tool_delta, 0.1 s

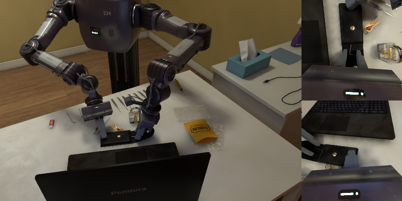R -179 698 716, 31 62 -72, -92 1 -38, 0. L -48 701 729, -35 94 2, -2 -3 100, 26. Camera 725, 0 60 80, 100 0 0

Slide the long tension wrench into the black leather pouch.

R489501506500497499501 L496500499501483497500
